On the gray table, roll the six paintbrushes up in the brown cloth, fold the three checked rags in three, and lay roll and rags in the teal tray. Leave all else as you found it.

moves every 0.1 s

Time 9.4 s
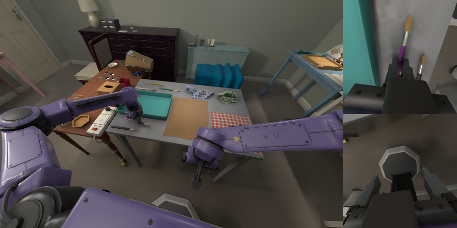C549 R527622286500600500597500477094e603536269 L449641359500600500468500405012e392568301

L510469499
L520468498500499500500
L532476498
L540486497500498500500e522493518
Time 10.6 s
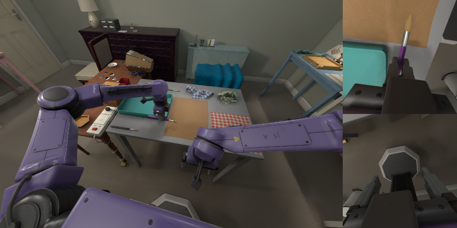C549 R527622286500600500597500477094e603536269 L489630357500600499474499403012e416560316

L547499496500498500500e538499512
L547500496500498500500e540501511
L548500496500498499500e541500509
L547500496500498499500e541501507
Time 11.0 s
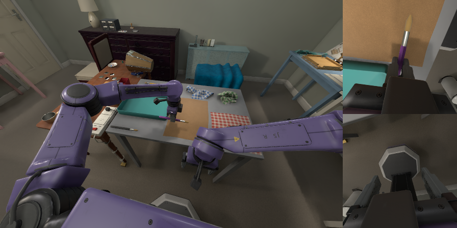C549 R527622286500600500597500477094e603536269 L506630355499600499477499403012e430560320

L547501497501498499500e542502505
L545504497501498500500e542504503
L540514497500498500500e539511502
L533524497500498500500
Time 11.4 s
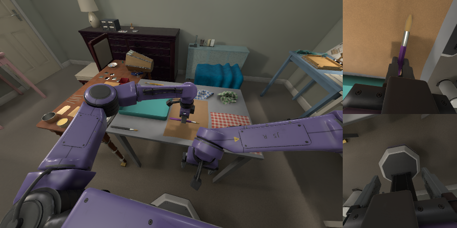C549 R527622286500600500597500477094e603536269 L520632355499600499479499402012e445562321

L520530498
L509531499
L501526500
L500520500
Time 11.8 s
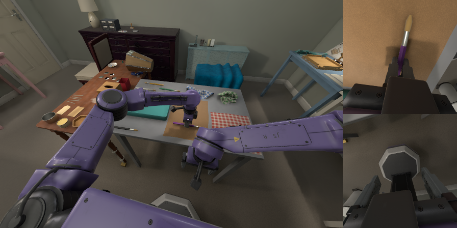C549 R527622286500600500597500477094e603536269 L525642354499600499480499402012e451567321

L500512500
hold
hold
hold
L499501500500500500507
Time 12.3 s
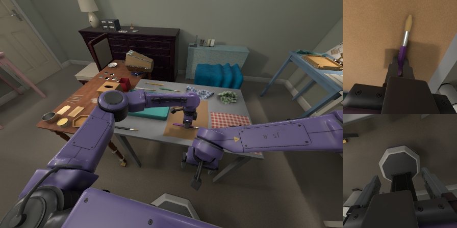C549 R527622286500600500597500477094e603536270 L525645354499600500480499402012e451569321

hold
hold
hold
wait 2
L500496501
